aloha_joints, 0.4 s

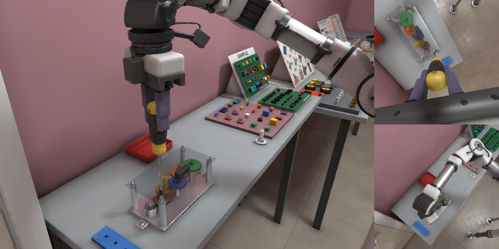R joints -20 114 -81 92 -64 98 24, 412 473 1061, 0 -2 -100, -100 -2 0, 31. Torso joints 590. Base. Camera 12 692 1275, 73 -52 -44, -58 -82 1
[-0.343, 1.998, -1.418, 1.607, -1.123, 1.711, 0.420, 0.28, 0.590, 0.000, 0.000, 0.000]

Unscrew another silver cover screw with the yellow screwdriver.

[-0.336, 1.996, -1.419, 1.607, -1.120, 1.707, 1.398, 0.20, 0.591, 0.000, 0.000, 0.000]
